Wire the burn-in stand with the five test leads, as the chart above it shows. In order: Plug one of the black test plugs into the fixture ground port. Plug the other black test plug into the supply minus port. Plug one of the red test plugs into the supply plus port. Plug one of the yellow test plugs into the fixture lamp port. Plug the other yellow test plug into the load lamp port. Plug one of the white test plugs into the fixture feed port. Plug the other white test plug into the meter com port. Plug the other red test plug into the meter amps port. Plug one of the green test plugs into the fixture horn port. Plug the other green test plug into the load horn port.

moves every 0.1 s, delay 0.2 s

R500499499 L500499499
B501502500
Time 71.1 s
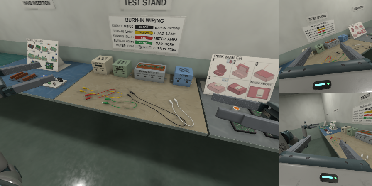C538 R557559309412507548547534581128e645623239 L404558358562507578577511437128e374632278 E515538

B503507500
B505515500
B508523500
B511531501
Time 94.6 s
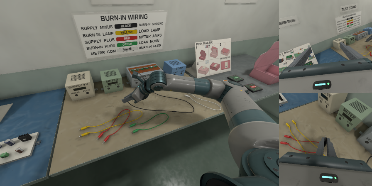C540 R480620371437572530542500591011e607584347 L347557274504507600599511496128e370631192 E478540

Re500461506
Re500463505
Re499469504
hold
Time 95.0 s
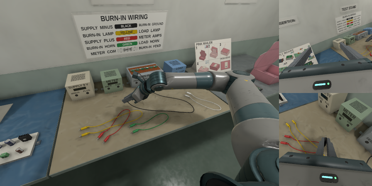C540 R480620371437572529542500591011e608572349 L347557274504507600599511496128e370631192 E478540

hold
hold
hold
R492499499500503500500
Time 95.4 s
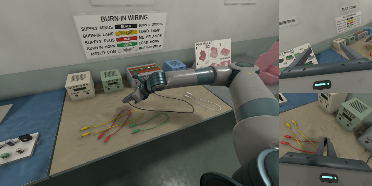C540 R480620371437572529542500591011e608564350 L347558274504507600599511496128e371632192 E478540

R482499499500506500500e476502512
R470498499500509500500
R461498500500512500500
R453497500501514500500
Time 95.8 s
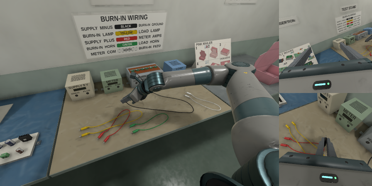C540 R477620371438572531545500589011e605564352 L347558274504507600599511496128e370632192 E478540

R446497499501516500500e426510523
R441498498501518501500e416508520
R438497498501519501500
R436496498501520501500
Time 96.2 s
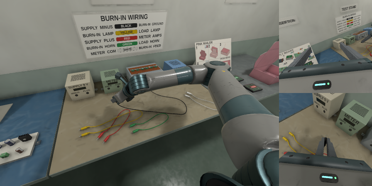C540 R462620371444572540558500581011e586566359 L347557274503507600599511496128e370631192 E478540

R436496498501520500500
R436497498501520500500e404506495
R436497497501519500500e405504488
R437498498501519501500e408501482
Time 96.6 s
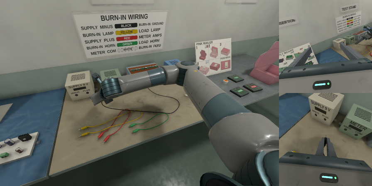C540 R441619371454572552575500567011e557569362 L347557274503507600599511496128e370631192 E478540

R438499499501519501500
R441501502501518501500
R445504505501516501500
R454510511501513500500
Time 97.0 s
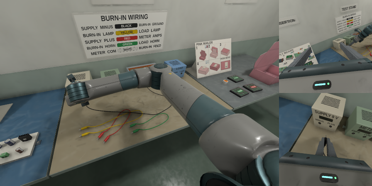C540 R420619370466572561587500549011e527570358 L347557274503507600599511496128e371631192 E478540

R463515517500509501500
R475518521500505501500
R485517523
R492512521
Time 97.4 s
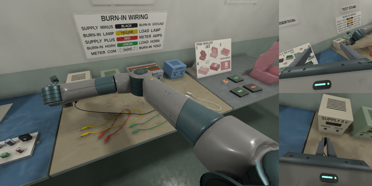C540 R405623374476572565594500535011e506571349 L347557274504507600599511496128e371631192 E478540

R496507517
R498502510
hold
hold
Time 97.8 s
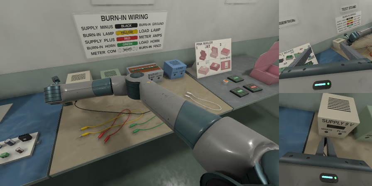C540 R401627380476571566594500535011e502574346 L347557274504507600599511496128e371631192 E478540

hold
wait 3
R500499504
R498499509
R497499512
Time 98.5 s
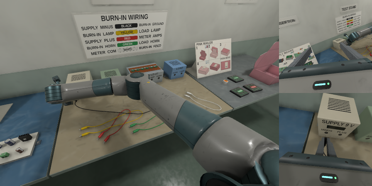C540 R401627381475571566594500535011e502574346 L347557274504507600599511496128e371631192 E478540

R497499512501500500500
R497499512
R497499512
R496499513
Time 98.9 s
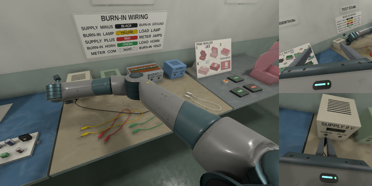C540 R400627385476571566594500535011e501574346 L347557274504507600599511496128e371631192 E478540

R496499514
R497499512
R498499510
R500499504
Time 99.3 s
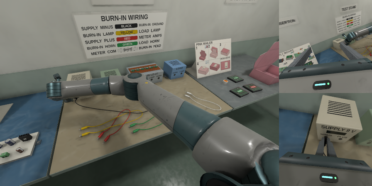C540 R398627388476572565594500535011e499574345 L347557274504507600599511496128e370631192 E478540

R502498501
R502498499
R503498498
hold
